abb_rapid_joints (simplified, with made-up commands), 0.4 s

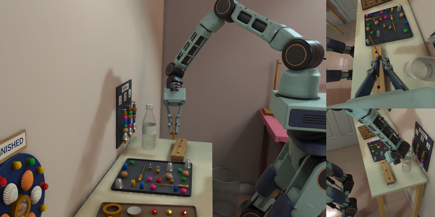R joints 40 59 14 90 19 58 39, 475 -102 103, -9 59 -80, 99 13 -1, 9. Torso joints 391. Base. Camera 341 1151 499, 14 -96 -24, -99 -15 4
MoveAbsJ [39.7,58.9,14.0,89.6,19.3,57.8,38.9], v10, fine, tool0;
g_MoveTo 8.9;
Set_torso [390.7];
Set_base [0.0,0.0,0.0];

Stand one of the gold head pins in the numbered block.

MoveAbsJ [45.3,67.3,14.1,80.6,19.2,67.1,33.4], v150, fine, tool0;
g_MoveTo 0.0;
Set_base [-0.1,-0.1,0.0];
